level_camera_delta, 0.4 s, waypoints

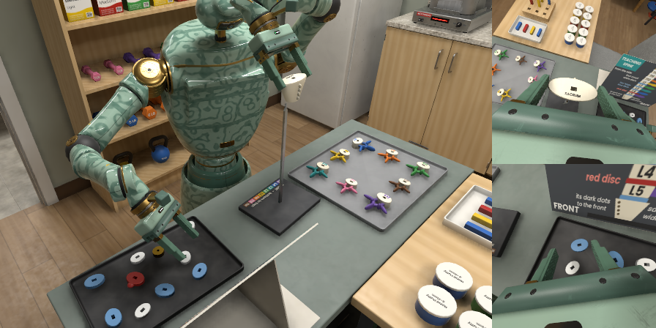R -149 666 603, 64 73 -22, -32 -1 -95, 63. L 109 335 815, 49 73 -48, -69 0 -72, 90. Base. Camera 1503, -1 58 81, 100 1 0

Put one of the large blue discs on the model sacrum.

R500500500 L487507515500499500490 B500500500
